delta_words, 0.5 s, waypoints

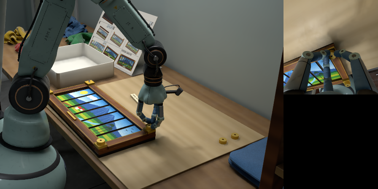R 46 692 1227, 0 100 -1, -36 -1 -93, 11, tips 0 -10 142, 9 13 144, -11 -9 139. Base. Camera 1561, 1 43 90, 100 -2 0

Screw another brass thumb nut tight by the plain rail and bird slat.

R left 2 down 1 tipaway 0 close 11t500495501i500493499m501512504 B500500500
